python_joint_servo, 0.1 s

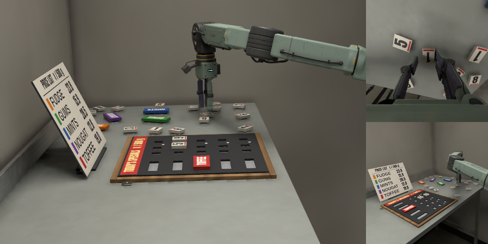R joints 13 102 97 59 75 90 -87, 706 -444 52, 0 1 -100, 26 -97 -1, 42. Torso joints 619. Base. Camera 860 1618 485, -3 -97 -23, -100 4 -4
arm.servo_j([0.229, 1.786, 1.702, 1.036, 1.317, 1.576, -1.515])
arm.gripper.move(0.042)
torso.move(0.619)
base.move(0.000, 0.000, 0.000)

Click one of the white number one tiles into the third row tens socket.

arm.servo_j([0.232, 1.783, 1.703, 1.037, 1.324, 1.563, -1.513])
